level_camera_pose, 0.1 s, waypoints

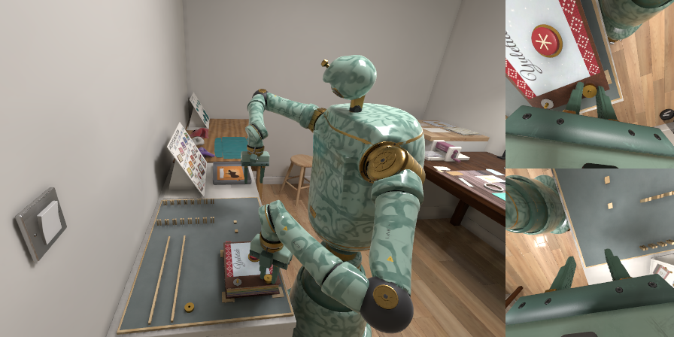R 28 491 947, -1 100 0, -99 -1 -13, 54. L 76 594 540, 1 100 0, 89 0 -45, 25. Base. Camera 1462, 2 42 91, 100 -5 0
R507623487499600500401499487054 L519649385501600500589500455025 B500500500

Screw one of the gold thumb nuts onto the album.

R507623486 L518648385500600500536500407000
